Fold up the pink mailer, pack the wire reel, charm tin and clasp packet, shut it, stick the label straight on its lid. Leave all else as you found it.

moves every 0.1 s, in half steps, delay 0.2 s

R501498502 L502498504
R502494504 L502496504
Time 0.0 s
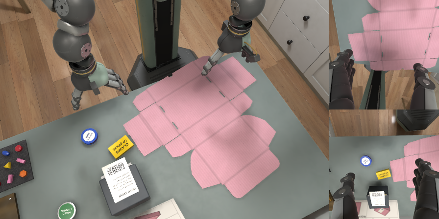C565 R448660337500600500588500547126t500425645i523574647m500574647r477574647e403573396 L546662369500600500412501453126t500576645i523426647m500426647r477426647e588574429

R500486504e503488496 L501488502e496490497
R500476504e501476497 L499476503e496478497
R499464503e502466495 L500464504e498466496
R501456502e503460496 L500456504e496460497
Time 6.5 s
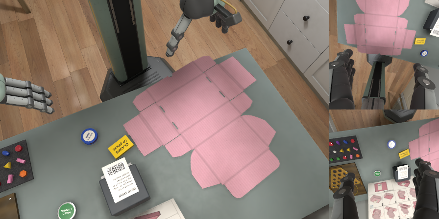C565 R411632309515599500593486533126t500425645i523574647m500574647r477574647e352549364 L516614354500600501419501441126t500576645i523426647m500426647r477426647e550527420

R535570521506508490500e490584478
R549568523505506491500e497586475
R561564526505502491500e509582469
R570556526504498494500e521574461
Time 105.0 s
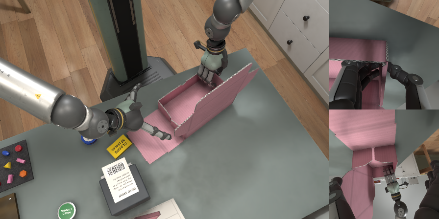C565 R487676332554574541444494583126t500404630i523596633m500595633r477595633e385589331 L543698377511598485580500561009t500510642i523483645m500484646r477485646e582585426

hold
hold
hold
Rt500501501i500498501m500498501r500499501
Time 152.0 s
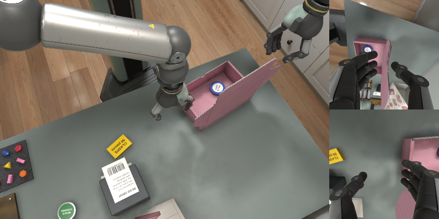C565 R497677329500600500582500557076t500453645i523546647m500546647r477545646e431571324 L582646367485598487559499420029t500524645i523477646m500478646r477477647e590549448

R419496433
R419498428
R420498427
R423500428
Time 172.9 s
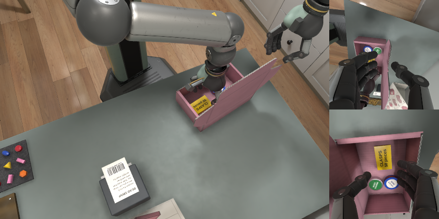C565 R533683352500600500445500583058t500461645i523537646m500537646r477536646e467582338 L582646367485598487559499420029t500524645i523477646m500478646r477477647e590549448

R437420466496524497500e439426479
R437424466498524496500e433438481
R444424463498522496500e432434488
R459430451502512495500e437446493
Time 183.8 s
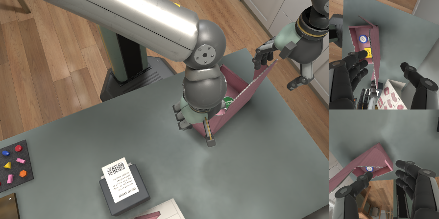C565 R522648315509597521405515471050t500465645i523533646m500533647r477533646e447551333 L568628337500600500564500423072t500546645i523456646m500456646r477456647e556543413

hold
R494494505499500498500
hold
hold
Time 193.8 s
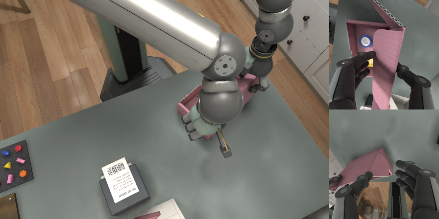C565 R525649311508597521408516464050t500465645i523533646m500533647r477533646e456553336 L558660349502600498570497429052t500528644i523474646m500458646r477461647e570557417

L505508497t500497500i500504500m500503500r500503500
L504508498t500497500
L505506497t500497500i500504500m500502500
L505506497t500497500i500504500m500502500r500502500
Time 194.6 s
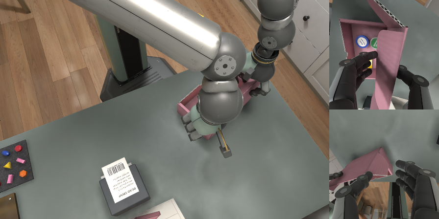C565 R525649311508597521408516464050t500465645i523533646m500533647r477533646e456553336 L560663347502600498570497429041t500523644i523479646m500464647r477466647e570559416

Lm500503500
L497498504t500498500i500502500m500500501r500501500
L496494506t500501500i500499500m500498500r500498501
L495492507t500502500m500497500r500497501
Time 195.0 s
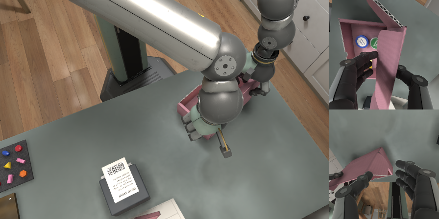C565 R525649311508597521408515464050t500465645i523533646m500533647r477533646e456553336 L560663347502600498570497429037t500521644i523479646m500467646r477469646e570559416

L495492507t500502500m500497500
L496492506t500501500i500500499m500497500r500497500
L495490507t500502500i500499500m500496500r500496500
L495490507t500507500i500495500m500494500r500494500
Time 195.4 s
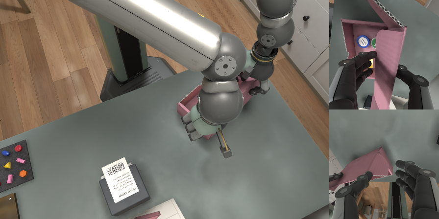C565 R525649311508597521408515464050t500465645i523533646m500533647r477533646e456553336 L559662348502600498570497429044t500525645i523476647m500464647r477467647e570558417

L495488507t500514499i500487499m500491500r500491500
L496488506t500519499i500483499m500489500r500490500
L496488506t500515500i500481499m500490500r500490500
L495486507t500508500i500486499m500494500r500494500
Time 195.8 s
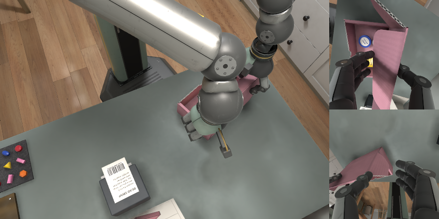C565 R525649311508597521408516464050t500465645i523533646m500533647r477533646e456553336 L558660349502600498570497429056t500532645i523469647m500458647r477461647e571557418

L495482507t500502500i500497500m500498500r500498499
L496474506i500504501m500501500r500501500
L497464504m500502500r500502500
L500440504m500503500r500503500
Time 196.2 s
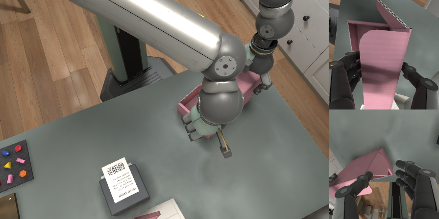C565 R525649311508597522408515464050t500465645i523533646m500533647r477533646e456553336 L557657350502600498570497429078t500545645i523452646m500449647r477453647e571554419

L503418507i500502500m500503500r500503500
L503434507m500503500r500503500
Lm500503500
Lm500503500
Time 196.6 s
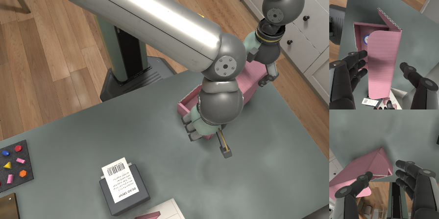C565 R525649311508597522408516464050t500465645i523533646m500533647r477533646e456553336 L558643350502600497570496429074t500544645i523457647m500452647r477455647e571547422

L500500500m500503500
Lm500503500
hold
L497496504
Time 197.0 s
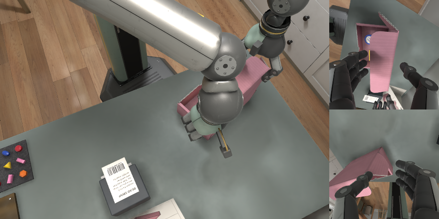C565 R526649311508597522408515464050t500465645i523533646m500533647r477533646e456553336 L558642350502600498570497429072t500545645i523457647m500455647r477457647e571546422

L497494504
hold
hold
R520504508504498503500 L513498509497522504500t500499500i500501500m500501500r500501500e509492514
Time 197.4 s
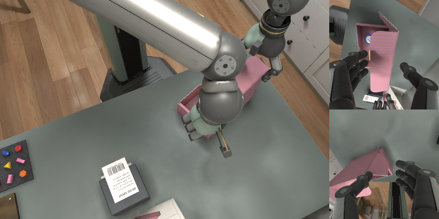C565 R525649311508597521408516464050t500465645i523533646m500533647r477533646e456553336 L558641351502600498570497429070t500544645i523457647m500457647r477457647e571546422

R536506514505498506500e571538528 L526496516495544507500t500495500i500505500m500504500r500504500
R529504515e555534522 L534494519493550508500m500508500r500508500
L534494519493550508500t500495500i500505500m500505500r500505500
L528492517493548508500t500495500i500505500m500505500r500505500
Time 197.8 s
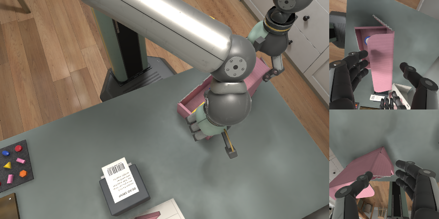C565 R530650312505597524408514464050t500465645i523533646m500533647r477533646e465558339 L561641352498600495554497416066t500542645i523459647m500459647r477459647e575544428

L525492515493548508500t500495500i500505500m500504500r500505500
L527492514493550508500t500499500i500501500m500501500r500501500
L529494515495550507500t500493499i500503499m500504499r500504499
L530496516495550507500t500499500i500501500m500502500r500502500e512510510
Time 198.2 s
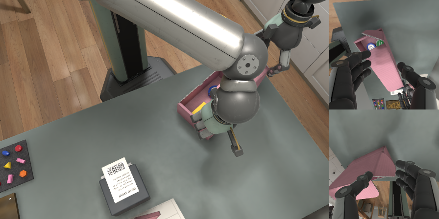C565 R531650313505597524408514464050t500465645i523533646m500533647r477533646e465558339 L568640355489599492519494402055t500537645i523465647m500465647r477465647e579543434

L531498518493550508500t500497500i500502500m500502500r500502500e515516508
L535506521493550508500t500491499i500505500m500505500r500505500e517524507
L535516523495546507500t500500501i500501500m500500501r500499500e517534503
L539542530495532504500m500499500r500499500e521544503
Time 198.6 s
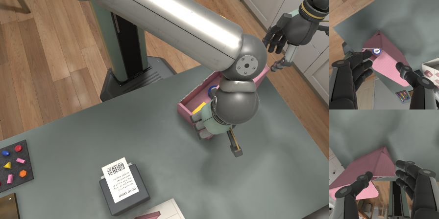C565 R531650313505597524408514464050t500465645i523533646m500533647r477533646e465558339 L575639359480598493482490402050t500534644i523466646m500467647r477467647e583545438

L535558532496518502500t500504501e521542507
L522542523
L505512511500502500500
hold
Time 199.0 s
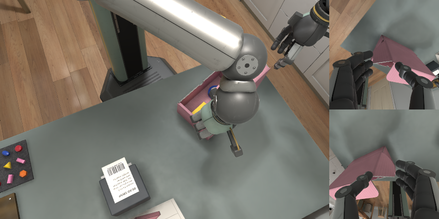C565 R531650313505597524408514464050t500465645i523533646m500533647r477533646e464558339 L583649365476597495462486408049t500534645i523467646m500467647r477468647e587553440

hold
hold
hold
L497500499
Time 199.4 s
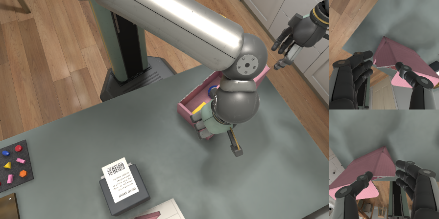C565 R531650313505597524408514464050t500465645i523533646m500533647r477533646e464558339 L583649366475597495462486409050t500535645i523467646m500467647r477467647e587553441

R493498503 L497500499
hold
hold
R496498502
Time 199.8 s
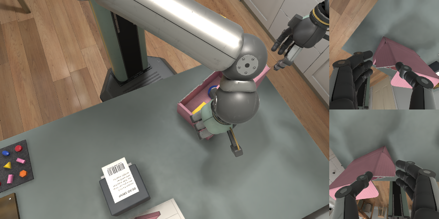C565 R530650313505597524408514464050t500465645i523533646m500533647r477533646e464557339 L583650365476597495462486409050t500535645i523467646m500467647r477467647e587553440

hold
R502512504 L496510495
R512544510503500501500 L490542480501502502500
R521560521 L481560469
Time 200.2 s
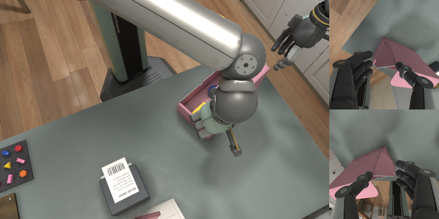C565 R531651313505597524408514464050t500465645i523533646m500533647r477533646e464558339 L583651365476597495462486409050t500535645i523467646m500467647r477467647e587553440

R527542533500500500500 L468544467
R526514541496502495500 L457514472496500495500
R516502543492500493500r500499500 L455500484492500493500
R506498539492500493500 L460496495492500493500
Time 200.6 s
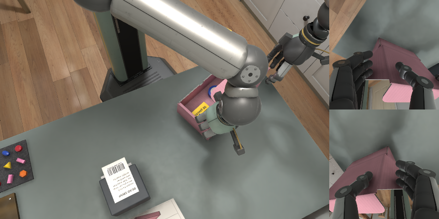C565 R536660317505597524408514464050t500465645i523533646m500533647r477534646e469564340 L579660358475597496461486409050t500535645i523467646m500467647r477467647e585559433

R507498537492500493500 L463498493492500493500
R502502532491500491500r500496500 L467502496491500491500
R490506529487500486500 L469508510487500486500r500505500
R477508531482500482500r500494500 L468510522481500483500
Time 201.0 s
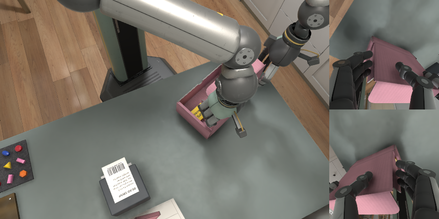C565 R538660326511598517409517463050t500465645i523533646m500533647r477536647e462562336 L570660356482598490459483410051t500535645i523467646m500466647r477463647e585559434

R471510532479498479500r500494500 L467510529480500481500r500506499
R468514535479498479500r500494500 L468514531479500479500m500502500r500506499
R472520534479500479500 L469518528479500479500r500506499
R473526531479500479500m500499500 L473524526479500479500m500503500r500506500
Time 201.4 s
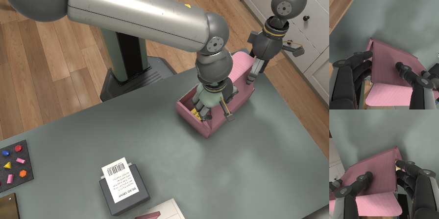C565 R533663332525597502412523459051t500465645i523533646m500534647r477534647e447561330 L564663361496597476456476413051t500535645i523467646m500466647r477465647e589558441

R474528528480498481500r500495499 L475528526479500479500e502508499
R475532526480498481500t500500499 L476528525479500479500r500506500e502516495
R476534525479500479500 L477530522476500478500
R478536524477500480500r500496500 L478534519478500477500e504548489
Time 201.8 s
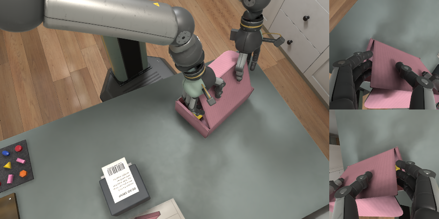C565 R529668337539591487416530454051t500465645i523533646m500534647r477533646e438564327 L559668366511591461451471418050t500535645i523467646m500467647r477467647e591560442

R482540522477498480500t500501500 L482536518479500479500e503558488
R482534513481498485500 L489530519482500482500r500504499e504554494
R479518497489500492500e467540492 L505514520490500489500e513542518
R479508488t500502500e458536491 L513504518r500503499e517532536
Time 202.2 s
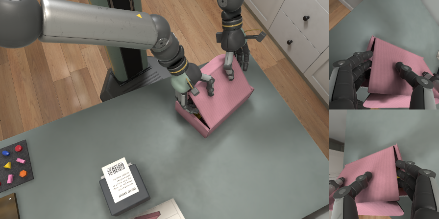C565 R525674341552581474421534449052t500464644i523533646m500533647r477532647e435572325 L556675370524582448446467423050t500535645i523467646m500467647r477468647e591571440

R484504490t500503500 L511500513m500499500e512514525
Rt500504500r500497500 Lr500501500
hold
Rt500504500r500498499
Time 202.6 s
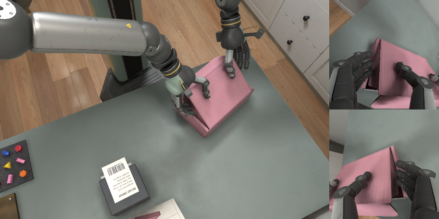C565 R522675339553580472422534448052t500463645i523533646m500533647r477532647e429576324 L558676373525581446445466423050t500535645i523467646m500468647r477469646e594574445

R495504498t500505500 L502492508501496502500r500499500
R488504493r500499499 L509474527503488507500
R481504489497500499500 L511464537506480513500
L509472531505474515500r500498500
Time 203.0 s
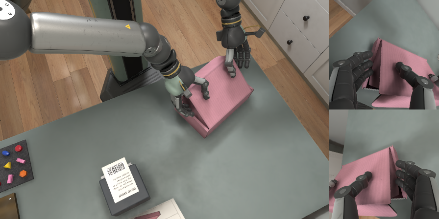C565 R522676338553580472422534448050t500465645i523533646m500533647r477531646e428576324 L559673375525582448449466421050t500535645i523467646m500467647r477469646e595573447

Rr500502501 L501484520505470515500
L500492513507466514500
L500492509507466514500
Rt500501500 L500492509505466515500
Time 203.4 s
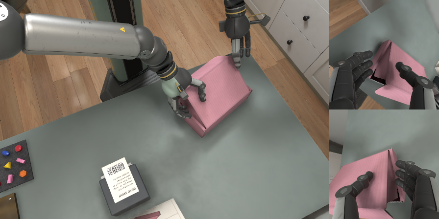C565 R520676337554579472422534448049t500467645i523533646m500533647r477532646e426576324 L560669380526586456469464412050t500535645i523467646m500467647r477467646e595570448

L498492510505468515500
L496492511505468515500e490488485
Rt500500499 L497492508504466513500
L497494508505466515500
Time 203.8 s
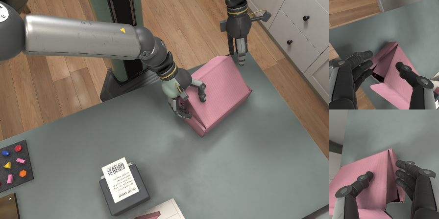C565 R520676337553580472422534448049t500467645i523533646m500533647r477533647e426576324 L560668382525591466496466406050t500535645i523467646m500467647r477467646e593568445

L497494508505468515500
Rt500499500 L497494508505468515500
L496494506505466515500
L496494506505466515500
